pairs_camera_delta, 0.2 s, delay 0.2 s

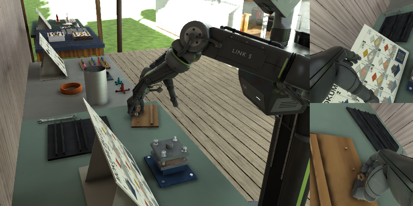R -87 60 1321, 0 91 42, -77 27 -58, 11, tips 15 23 90, 14 56 91, 5 36 62, -8 34 55, -18 33 49. L 4 -3 731, 0 91 42, 98 9 -18, 81, tips 13 10 103, 18 -89 104, 3 -90 105, -11 -90 102, -24 -88 86. Base. Camera 619, 0 -91 -42

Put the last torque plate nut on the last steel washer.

R: position x=+0 y=+1 z=+1 rotation rx=+0.1 ry=+0.0 rz=-0.1 grip=-8 thumb thumb_x=+0 thumb_y=+5 thumb_z=+0 index index_x=+1 index_y=-8 index_z=+0 middle middle_x=+0 middle_y=+0 middle_z=+0 ring ring_x=+0 ring_y=+0 ring_z=+0 little little_x=+1 little_y=-1 little_z=+1 | L: position x=+0 y=+0 z=+0 | base forward=+0 left=+0 turn_left=+0.0
